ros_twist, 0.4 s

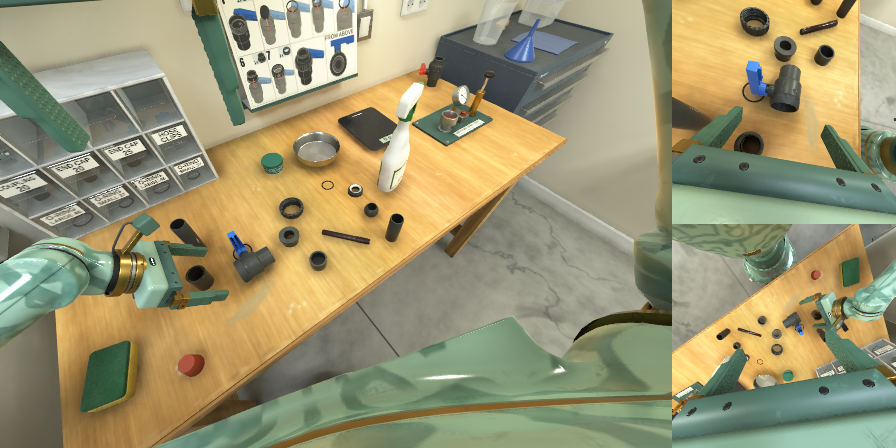R 343 61 424, 0 0 -100, 0 100 0, 110. L 400 157 81, 18 -62 -76, -94 -34 6, 110. Base. Head -17 54. Camera 129 -21 532, 56 -17 -81, -30 -96 0

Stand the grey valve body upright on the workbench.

right_twist: {linear: {x: 0.000, y: 0.000, z: 0.000}, angular: {x: 0.00, y: 0.00, z: 0.00}}
right_gripper: {position: 0.110}
left_twist: {linear: {x: 0.002, y: -0.016, z: -0.028}, angular: {x: 0.05, y: 0.01, z: -0.03}}
left_gripper: {position: 0.072}
cmd_vel: {linear: {x: 0.000, y: 0.000}, angular: {z: 0.000}}
head: {pan: 0.00, tilt: 0.00}
